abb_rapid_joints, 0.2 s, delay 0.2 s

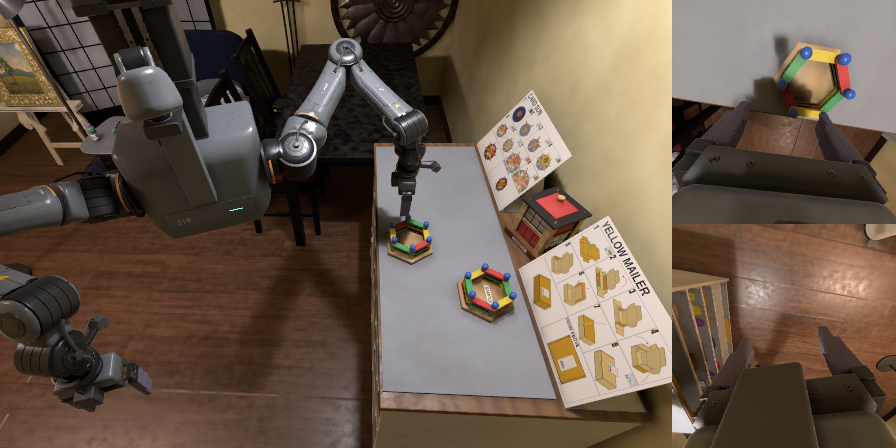R joints 132 38 -122 110 -75 28 157, 463 -223 278, 0 0 -100, 0 -100 0, 94. L joints 65 147 -85 132 -70 9 -32, 48 573 165, 0 1 -100, 94 -34 0, 94. Torso joints 525. Base. Camera 804 153 1011, -65 16 -75, 28 96 -4
T_ROB_R: MoveAbsJ [131.8,37.9,-122.3,109.9,-75.0,28.5,156.5], vmax, fine, tool0;
T_ROB_R: g_MoveTo 94.0;
T_ROB_L: MoveAbsJ [65.3,146.8,-84.7,132.3,-69.5,8.7,-31.6], vmax, fine, tool0;
T_ROB_L: g_MoveTo 94.0;
Set_torso [525.5];
Set_base [0.0,0.0,0.0];

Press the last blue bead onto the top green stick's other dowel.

T_ROB_R: MoveAbsJ [131.9,37.8,-122.3,109.8,-75.0,28.6,156.5], vmax, fine, tool0;
T_ROB_L: MoveAbsJ [76.3,146.9,-80.9,134.4,-83.1,8.9,-30.5], vmax, fine, tool0;
Set_torso [524.7];
Set_base [-0.1,0.0,0.0];
